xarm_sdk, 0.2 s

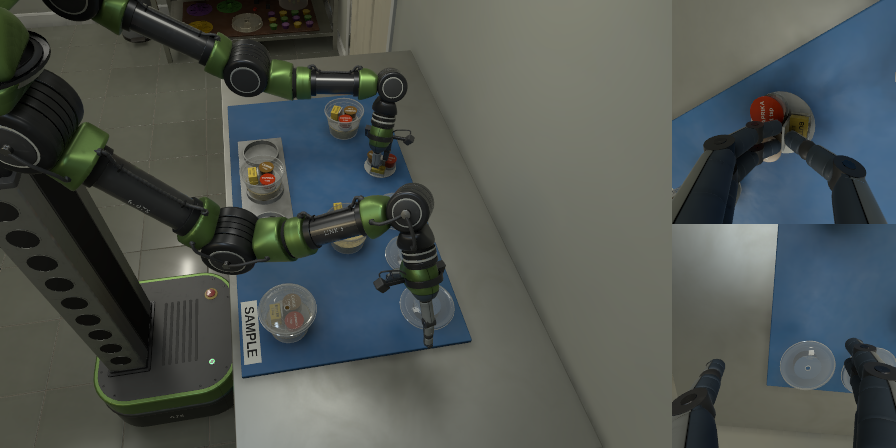R 665 -421 148, 0 0 -100, -20 98 0, 126, tips 0 -75 146, 12 74 147, -12 74 147. L 732 90 55, 12 21 -97, -49 -84 -24, 2, tips 0 9 143, 12 -11 145, -12 -10 145. Base. Camera 425 -849 985, 12 61 -78, 99 -17 2
right.set_servo_cartesian([664.6, -421.1, 148.3, -179.8, -0.2, -168.5])
right.set_gripper_position(850)
right.move_thumb(0.0, -74.8, 145.5)
right.move_index(11.5, 73.8, 147.0)
right.move_middle(-11.5, 74.4, 147.0)
left.set_servo_cartesian([731.6, 90.3, 54.8, -166.0, 0.1, -30.4])
left.set_gripper_position(14)
left.move_thumb(0.0, 9.1, 143.2)
left.move_index(11.5, -10.7, 144.8)
left.move_middle(-11.5, -9.5, 144.7)
base.move(0.0, 0.0, 0.0)

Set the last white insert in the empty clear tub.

right.set_servo_cartesian([664.6, -420.9, 148.4, -179.8, -0.2, -168.5])
right.move_thumb(0.0, -74.7, 145.6)
right.move_index(11.5, 73.6, 147.2)
left.set_servo_cartesian([731.6, 90.4, 54.8, -166.0, 0.1, -30.4])
left.set_gripper_position(49)
left.move_thumb(0.0, 15.1, 145.2)
left.move_index(11.5, -9.7, 146.8)
left.move_middle(-11.5, -13.5, 146.7)
base.move(0.0, 0.1, 0.0)
